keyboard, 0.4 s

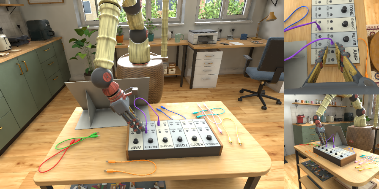R -31 476 577, 47 88 3, 3 1 -100, 26. Base. Camera 576, -2 48 88, 100 4 0

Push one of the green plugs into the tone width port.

> a24 r56 s1 q3
